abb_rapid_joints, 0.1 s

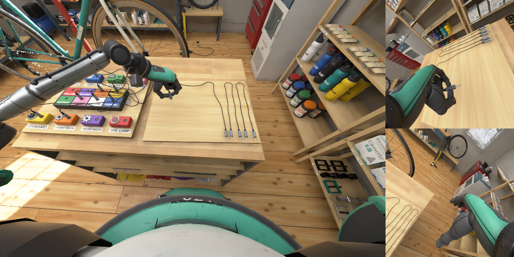R joints 119 52 -75 80 -99 92 -154, 572 -300 431, 0 0 -100, 100 0 0, 96, tips 15 -12 123, 21 106 124, 4 106 125, -13 107 122, -28 104 102. L joints 64 54 -62 107 84 -58 -18, 491 113 96, 1 -4 -100, -46 88 -4, 1, tips 18 -35 106, 19 -56 108, 6 -45 63, -10 -43 56, -22 -42 51. Torso joints 256. Base. Head 3 53. Camera 121 4 473, 51 3 -86, 5 -100 -1
T_ROB_R: MoveAbsJ [119.0,52.3,-75.5,79.8,-99.1,91.6,-153.8], vmax, fine, tool0;
T_ROB_R: g_MoveTo 96.0;
T_ROB_R: Set_thumb [14.9,-12.0,123.1];
T_ROB_R: Set_index [21.1,105.6,124.2];
T_ROB_R: Set_middle [3.9,106.3,125.3];
T_ROB_R: Set_ring [-12.5,106.7,121.6];
T_ROB_R: Set_little [-28.2,104.4,102.2];
T_ROB_L: MoveAbsJ [64.0,54.1,-62.3,106.9,84.2,-58.0,-17.5], vmax, fine, tool0;
T_ROB_L: g_MoveTo 0.7;
T_ROB_L: Set_thumb [17.9,-34.6,106.2];
T_ROB_L: Set_index [19.0,-56.0,107.9];
T_ROB_L: Set_middle [6.3,-44.6,62.9];
T_ROB_L: Set_ring [-10.1,-42.9,55.9];
T_ROB_L: Set_little [-21.9,-41.9,51.0];
Set_torso [255.6];
Set_base [0.0,0.0,0.0];
Set_head [2.9,52.7];

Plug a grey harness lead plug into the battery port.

T_ROB_L: MoveAbsJ [64.2,57.5,-59.9,103.9,85.9,-57.6,-25.8], vmax, fine, tool0;
T_ROB_L: g_MoveTo 0.0;
T_ROB_L: Set_thumb [18.4,-41.0,102.9];
T_ROB_L: Set_index [19.9,-50.5,105.1];
T_ROB_L: Set_middle [6.2,-44.6,62.8];
T_ROB_L: Set_ring [-10.3,-43.1,55.4];
T_ROB_L: Set_little [-21.5,-41.9,51.2];
